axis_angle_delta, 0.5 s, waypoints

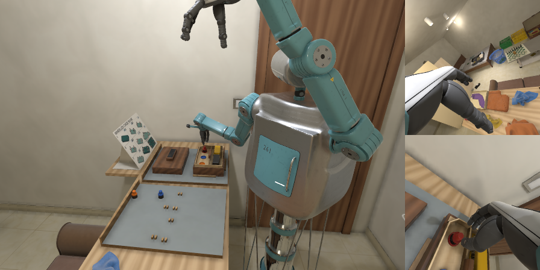R -31 -736 146, -1 2 -100, -80 -60 0, 32, tips 15 23 124, 24 70 125, 7 70 125. L 441 8 828, 20 0 -98, -98 0 -20, 96, tips 15 12 123, 21 -106 124, 4 -106 125. Base. Camera 802 566 847, -49 -78 -39, -85 53 -1

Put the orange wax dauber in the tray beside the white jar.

right position: 0.0 0.0 0.0; gripper: 3.2; thumb: 0.0 0.0 0.1; index: 0.0 0.0 0.0; middle: 0.0 0.1 0.0
left position: 0.0 0.0 0.0
base: 0.1 -0.1 7.9
